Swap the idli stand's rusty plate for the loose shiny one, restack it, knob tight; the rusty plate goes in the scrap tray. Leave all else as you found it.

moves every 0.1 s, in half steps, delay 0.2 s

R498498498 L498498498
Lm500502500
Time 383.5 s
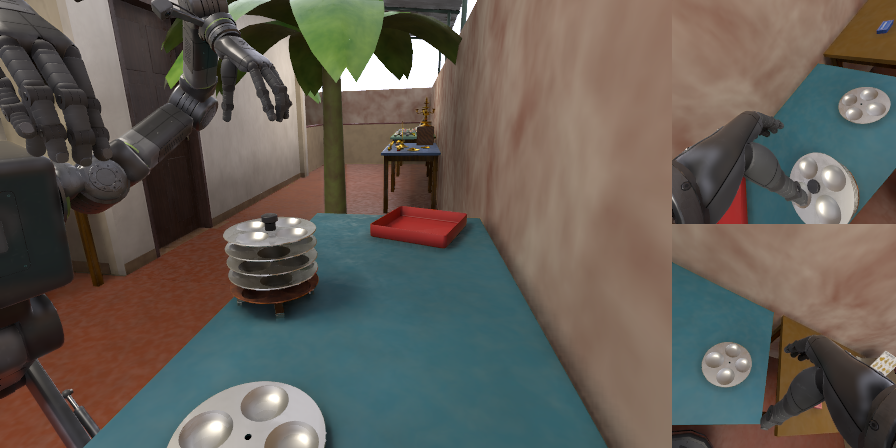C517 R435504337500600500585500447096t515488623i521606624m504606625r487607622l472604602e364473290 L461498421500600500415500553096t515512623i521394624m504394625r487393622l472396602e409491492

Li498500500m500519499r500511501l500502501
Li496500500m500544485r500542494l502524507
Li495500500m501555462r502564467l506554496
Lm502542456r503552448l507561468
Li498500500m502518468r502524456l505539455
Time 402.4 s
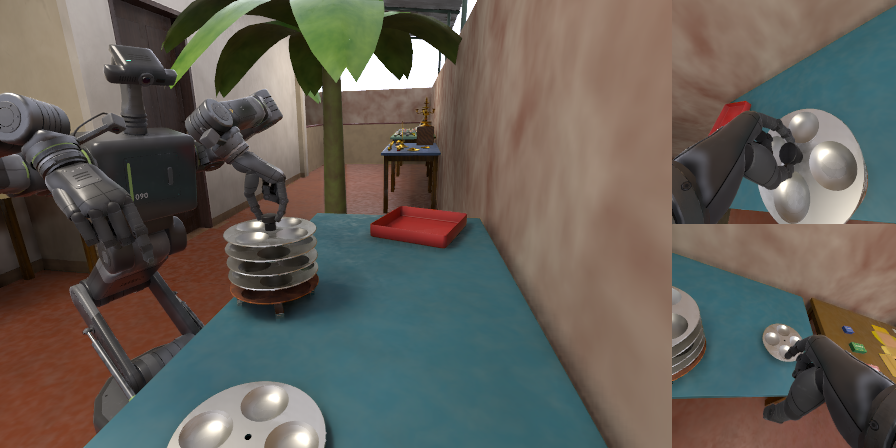C517 R420546379512598517580500440056t515498624i515595625m506544574r490540566l478539559e317516391 L463550436500600499404500470014t509473623i526434626m506455563r490457556l478458550e446501507

L498498507500502500500t503502500i498498500
L498498504500536500500t502502500i499498500
L500500503500578500500t501503499i499497499
L501498504500608500500t500506500i498494499m500501505r500502503l500502504
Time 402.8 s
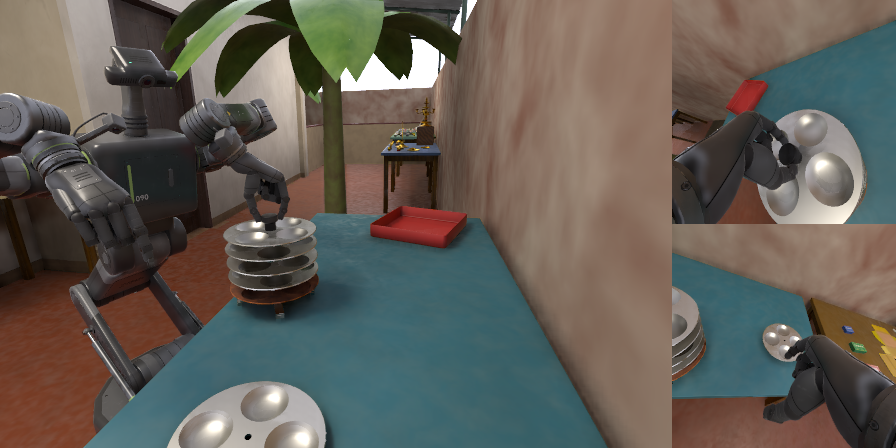C517 R420546379512598516580500440056t515498624i515595625m506544574r490540566l478539559e317516391 L463550436500600500407500462020t515477624i517429626m506455563r490457556l478458550e447502508

L501498504500616500500t499504500m500501506r500501503l500501503e561500592
L500496503500620500500i499498500m500500506r500502506l501502506
L498498501498616501500m500500506r500501503l501501502e551522582
L498500501500614503500m500500505l501502503
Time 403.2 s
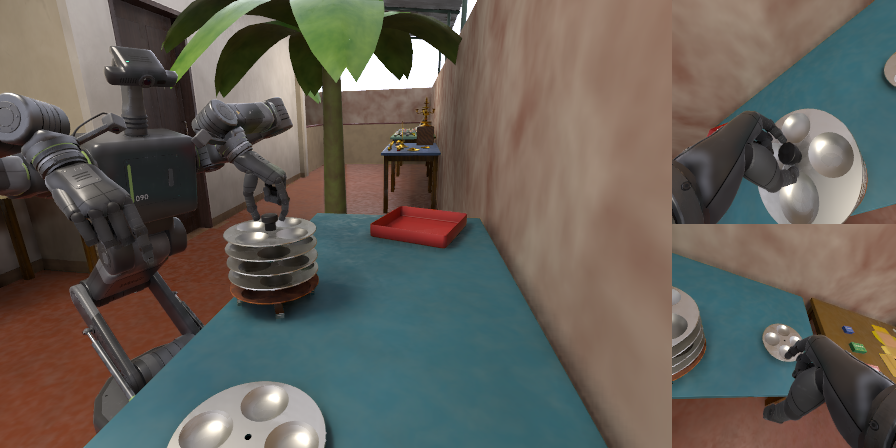C517 R420546379512598517580500440056t515498624i515595625m506544574r490540566l478539559e317516391 L463550437500600500406500535028t515482624i515423625m506456568r490458559l478460553e459501526

L501498502498612501500m500501504r500500502l501501503
L502496503498606501500
L502498503498600501500m500500501r500500502
L500498503498600501500r500500502
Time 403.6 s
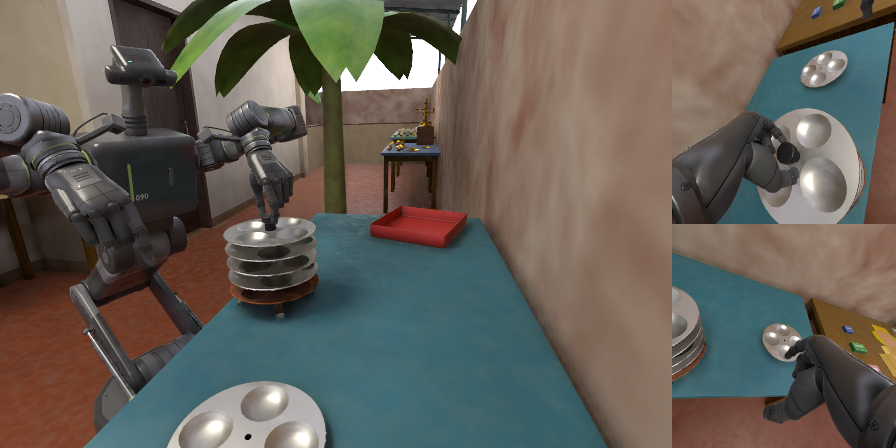C517 R420546379512598517580500440056t515498624i515595625m506544574r490540566l478539559e317516391 L463550436500600501459500591027t515482624i515424625m506457573r490459562l479462558e467510537

L498498501498598501500r500500502l500499501
L498498501498600501500
L500498503500602500500r500501501
L500498503500604500500r500501501
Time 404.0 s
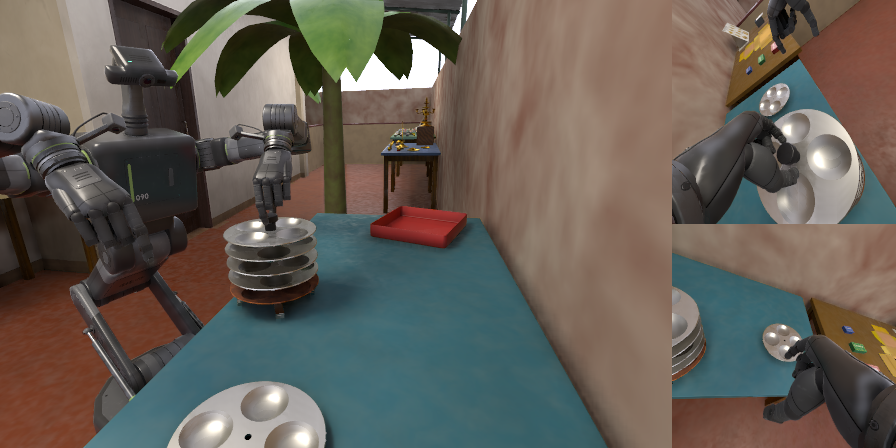C517 R420546379512598517580500440056t515498624i515595625m506544574r490540566l478539559e317516391 L463550436499600500526500597027t515482624i515424625m506456574r490459565l479461559e467520533

L500498503499586498500t500495500i500504500
L498500504497548500500
L501498504499516498500i500504500
Lt500497500i500504500
